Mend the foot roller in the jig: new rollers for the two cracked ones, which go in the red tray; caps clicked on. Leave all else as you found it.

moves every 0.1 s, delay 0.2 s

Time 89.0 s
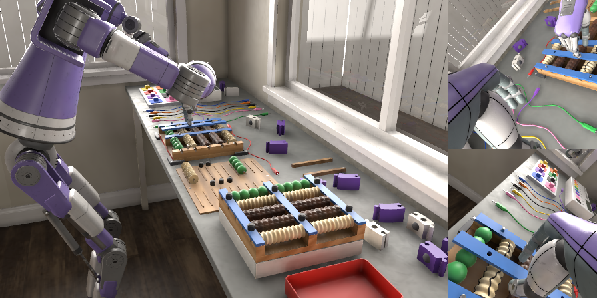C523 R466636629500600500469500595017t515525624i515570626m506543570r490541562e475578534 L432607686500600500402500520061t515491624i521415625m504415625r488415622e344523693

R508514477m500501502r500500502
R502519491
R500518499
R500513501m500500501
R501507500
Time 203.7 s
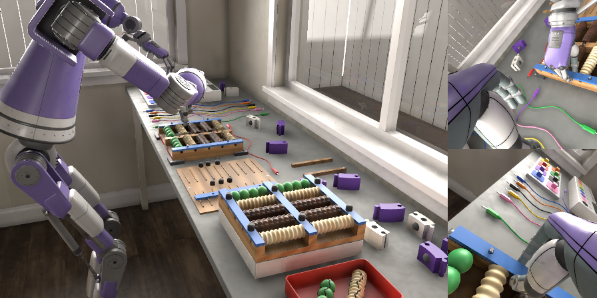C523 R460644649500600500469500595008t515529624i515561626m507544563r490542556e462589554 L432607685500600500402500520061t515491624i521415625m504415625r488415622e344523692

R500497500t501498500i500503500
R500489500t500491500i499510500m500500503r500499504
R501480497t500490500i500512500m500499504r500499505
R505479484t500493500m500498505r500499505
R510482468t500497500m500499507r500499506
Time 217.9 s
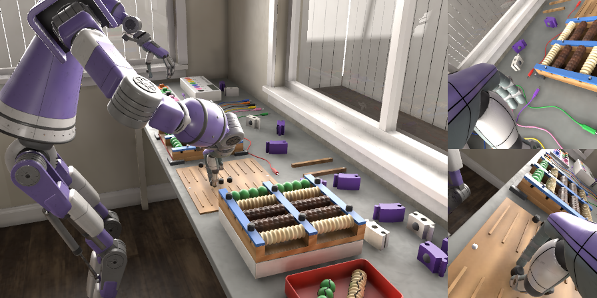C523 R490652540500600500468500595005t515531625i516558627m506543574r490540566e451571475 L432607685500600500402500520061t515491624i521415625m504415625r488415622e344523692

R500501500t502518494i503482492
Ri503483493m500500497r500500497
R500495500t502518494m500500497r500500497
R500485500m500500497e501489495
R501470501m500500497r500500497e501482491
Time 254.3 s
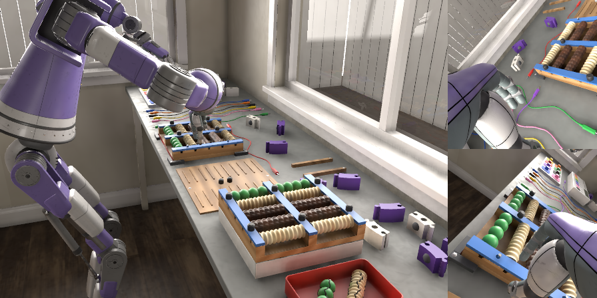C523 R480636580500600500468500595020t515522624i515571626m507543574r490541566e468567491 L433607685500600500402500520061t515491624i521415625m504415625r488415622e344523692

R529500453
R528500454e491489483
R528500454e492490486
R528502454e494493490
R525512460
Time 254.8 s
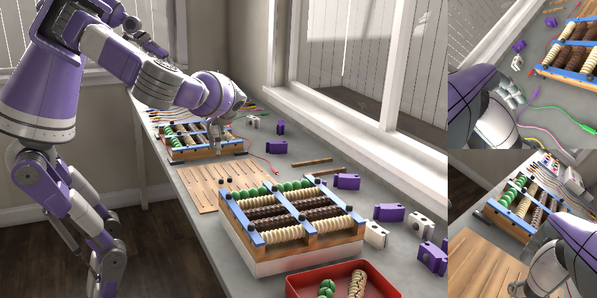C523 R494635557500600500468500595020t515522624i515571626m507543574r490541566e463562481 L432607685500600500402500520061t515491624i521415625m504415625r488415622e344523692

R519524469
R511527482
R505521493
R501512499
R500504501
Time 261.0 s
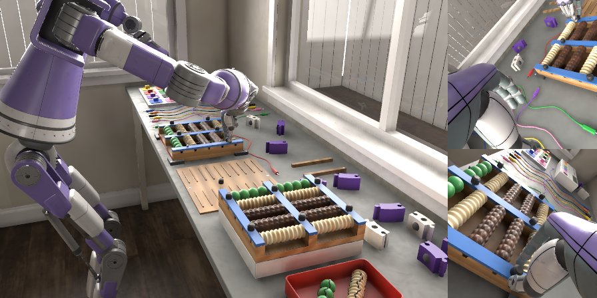C523 R502641599500600500468500595013t517526625i517564626m507544564r490542558e476572517 L433607685500600500402500520061t515491624i521415625m504415625r488415622e344523692

R504489489t499501500i499500500m499500505
R506494481m500499504r500500503
R505502485m500500502
R502508493m500500501r500500501
R500513499
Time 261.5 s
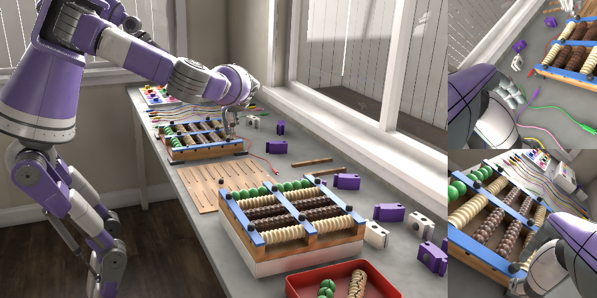C523 R504636595500600500468500595015t515526625i515568625m506543573r490541565e477569513 L432607685500600500402500520061t515491624i521415625m504415625r488415622e344523692

R500514500
R500516498
R500517497
Ri499505502
R500514495
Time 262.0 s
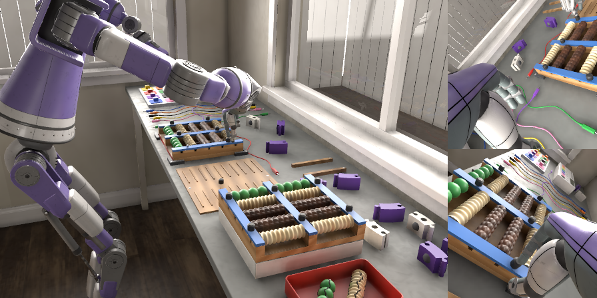C523 R504638595500600502467498595012t515526625i516564624m506543574r490541566e476571514 L432607685500600500402500520061t515491624i521415625m504415625r488415622e344523692

R501505495i498507503
R500495495i498508503
R500494498
hold
Ri501498500
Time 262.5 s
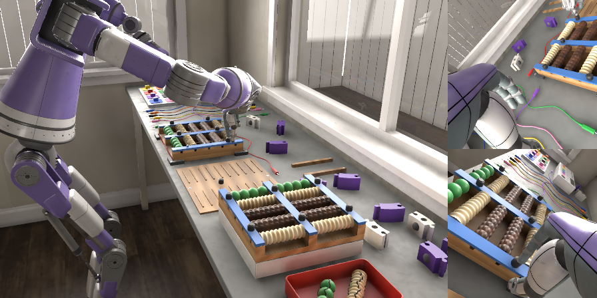C523 R504637594500600501468499595015t515526625i514570626m506543574r490541566e476570512 L433607685500600500402500520061t515491624i521415625m504415625r488415622e344523692

Ri501497499
R500500498t500499500i501498499
R499500490t500496500i500502499
R497500479e496494481
R495499465
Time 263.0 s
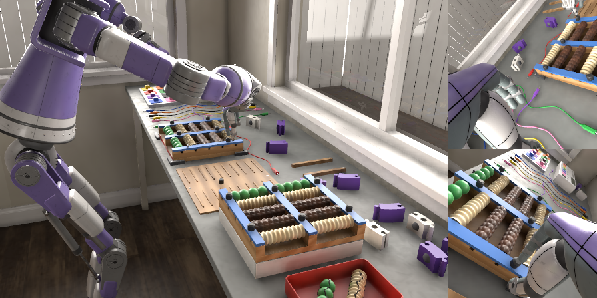C523 R504636593500600500467500595016t515525625i515569625m506544574r490541566e476570511 L433607685500600500402500520061t515491624i521415625m504415625r488415622e344523692

R493499455
R492500449
R492500450
R492499450
R492500450
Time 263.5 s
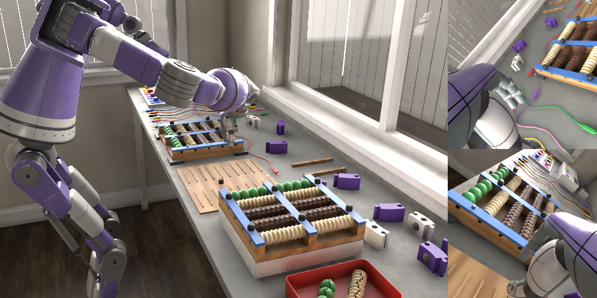C523 R501636573501600500468500595020t515522625i515571625m506544574r490541566e469566493 L433607685500600500402500520061t515491624i521415625m504415625r488415622e344523692

R492500450e480486468
R492503451
R494513459
R496524469
R497527482
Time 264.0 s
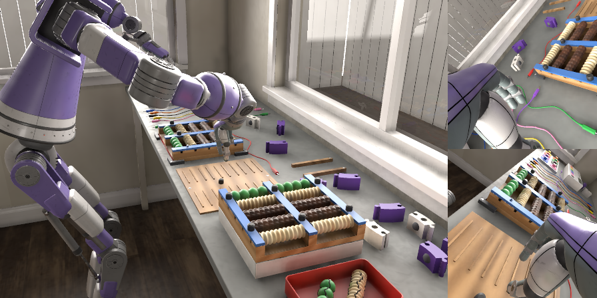C523 R498636547501600500468500595020t515522625i515571625m506544574r490541566e459561477 L432607685500600500402500520061t515491624i521415625m504415625r488415622e344523692

R499520494
R500512500
hold
hold
hold
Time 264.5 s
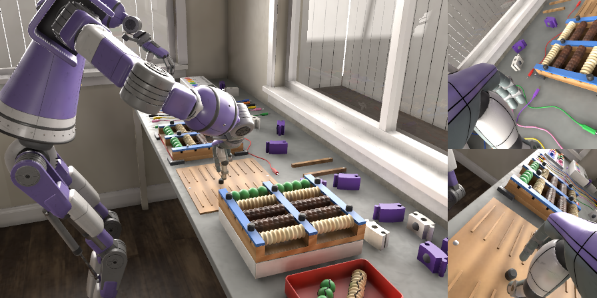C523 R497646541500600500468500595020t515522625i515571625m506544574r490541566e458564478 L433607685500600500402500520061t515491624i521415625m504415625r488415622e344523692

R500506501t500506500i500495500
R499511502
R499513502t500506500
R500511501t500505500i500495500
R500508500t500505500i500495500
R500506500t500504500i500495500
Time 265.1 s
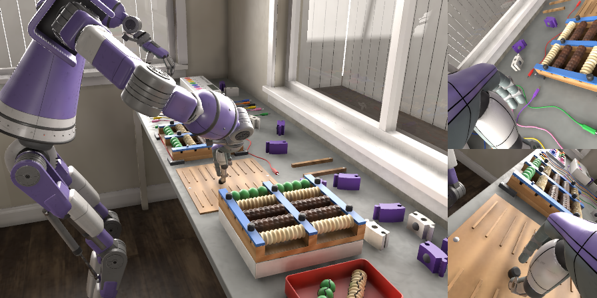C523 R497650542500600500468500595012t515528625i515567625m506543574r490541566e459567479 L433607685500600500402500520061t515491624i521415625m504415625r488415622e344523692

Rt499505500i500495500
Rt499505500i500495500
Rt500506500i501494500
Rt501505498i501495498
Rt501511496i502489496m500500498r500500498
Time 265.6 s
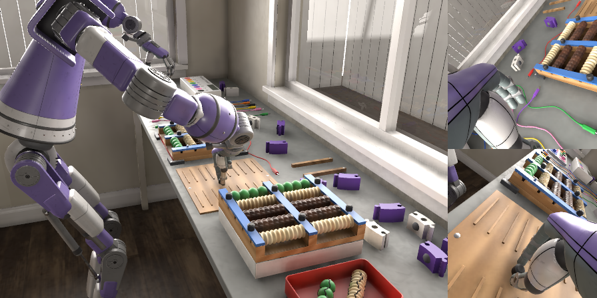C523 R496652542500600500468500595004t515533625i515561626m506543574r490541566e459567480 L432607685500600500402500520061t515491624i521415625m504415625r488415622e344523692

R500499499t502517493i503483493m500500497r500500497
R500489500t502518494m500500497
R500476501i503483494m500500497r500500497
R498460503m500500497r500500497e498478488
R494454509m500500497
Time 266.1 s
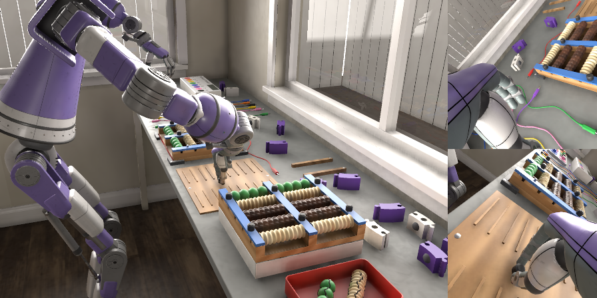C523 R497649542500600500468500595002t515535624i516559625m506544571r490541563e458565478 L433607685500600500402500520061t515491624i521415625m504415625r488415622e344523692

R485464524m500500497r500500497
R476480540
R471493549t502517494m500500497r500501497
R469498552
R468500552m500500497r500501498e515510520
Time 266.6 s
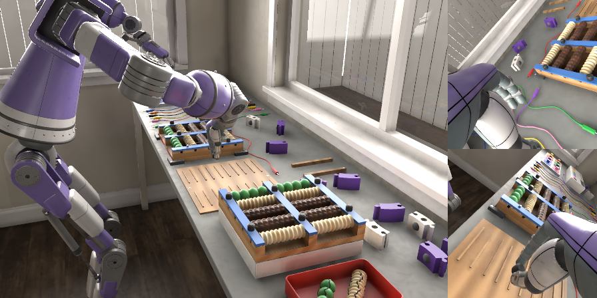C523 R488633556500600500468500595002t515535624i517559626m506544566r490541558e460560477 L432607685500600500402500520061t515491624i521415625m504415625r488415622e344523692

R468500551e516510523
R470500550e517513527
R470503548t503517494m500501499r500501499e515516529
R477508537
R487512522
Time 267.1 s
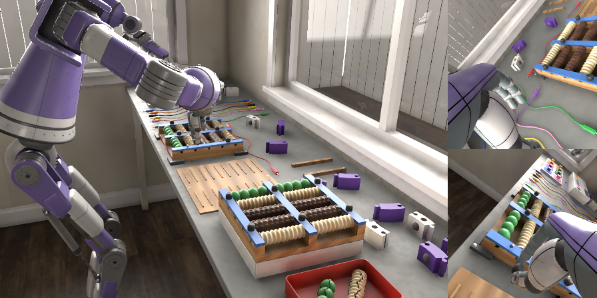C523 R473633579500600500467500595001t515535624i517559626m506544564r490542556e468567490 L432607685500600500402500520061t515491624i521415625m504415625r488415622e344523692

R494513509
R498510502
R500506499
hold
hold
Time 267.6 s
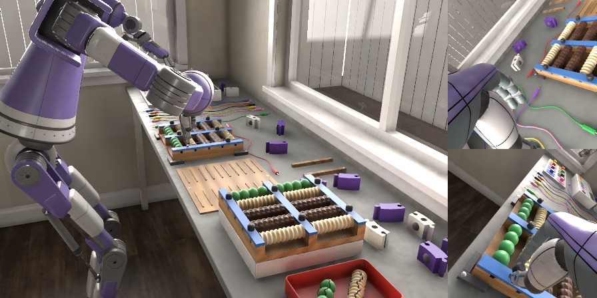C523 R468638587500600500468500595002t516535624i517559626m506545563r490543556e468571495 L433607685500600500402500520061t515491624i521415625m504415625r488415622e344523692

hold
R501502499
R502504498
R501504499
R500503499
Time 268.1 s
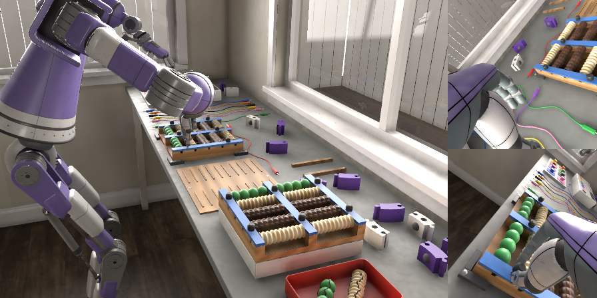C523 R468639587500600500468500595002t516535624i517559626m506545563r490543556e468571495 L432607685500600500402500520061t515491624i521415625m504415625r488415622e344523692

R500502500
R500503500
R500504500
R500504500
Rt504516494
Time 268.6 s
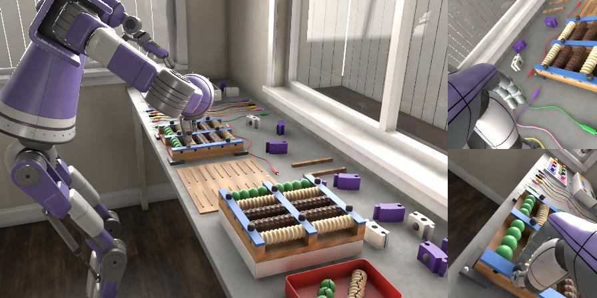C523 R468641587500600500468500595002t516535624i517559626m506545563r490543556e468572495 L432607685500600500402500520061t515491624i521415625m504415625r488415622e344523692

R500501500
hold
hold
R500500500500501500500t500508498i500491497
Rt499500500i500499500
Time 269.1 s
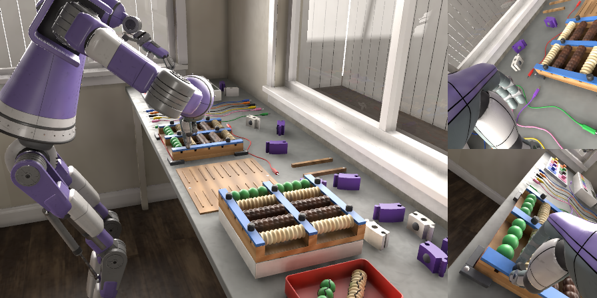C523 R468641587500600500468500595002t518536624i517560626m506545563r490543556e468572495 L433607685500600500402500520061t515491624i521415625m504415625r488415622e344523692

R500500500500501500500t499499500i500501500
Rt500499500i501502500
Rt500498500i500502500
R500499500t500498500i500502500
Rt499494500i499505500m500499504r500499504
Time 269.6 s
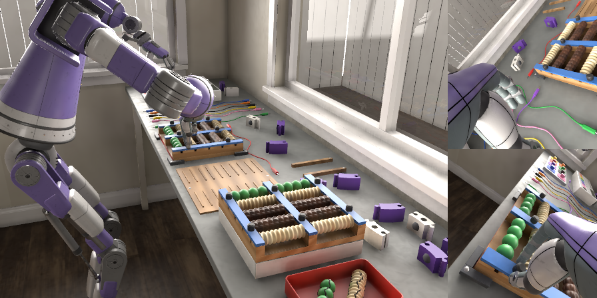C523 R468641587500600500469500595005t518533625i517562626m506545563r490543556e468572495 L433607685500600500402500520061t515491624i521415625m504415625r488415622e344523692

R500497500m500498507r500498506
R500491500t498495500m500498508r500497507
R501485498500499500500i499501500m500500503r500499505
R504487490i499500499m500500502r500500504
R506494484m500500502r500500503
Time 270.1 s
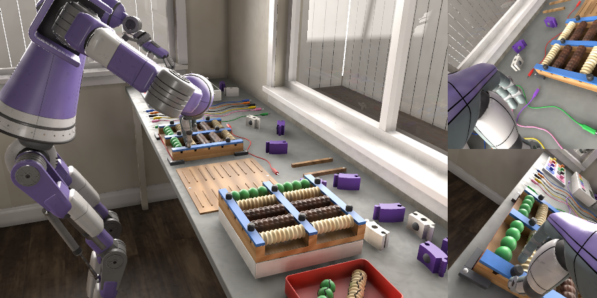C523 R468638587500600500468500595013t516527625i516567626m507543570r490540563e468571494 L433607685500600500402500520061t515491624i521415625m504415625r488415622e344523692

R504503487m500500502
R502509494m500500502
R500512499m500501502
R500514499
R501516498i499502501
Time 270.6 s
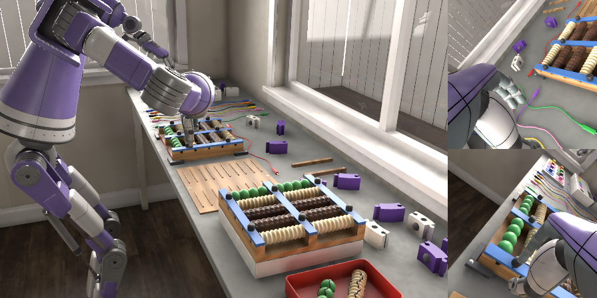C523 R470638583500600501468499595013t516526625i516566624m507543573r490540566e467569491 L432607685500600500402500520061t515491624i521415625m504415625r488415622e344523692

R501516497i499504502
R501516496
R502514495i498507503
R502505495i498508504
R501495495i498509504
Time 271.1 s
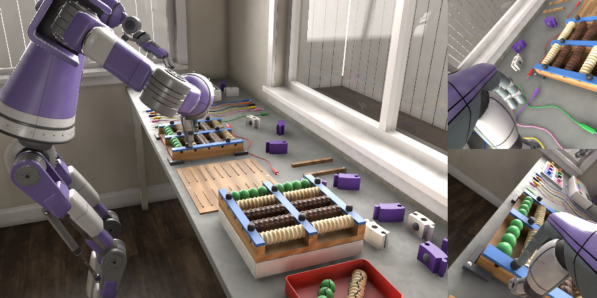C523 R470638583499600503468497595012t516526625i516563623m507544574r490540566e466570491 L432607685500600500402500520061t515491624i521415625m504415625r488415622e344523692

R501495497i498508503
R501496500i499505501
Ri501498499
Ri501496498
Ri501496498
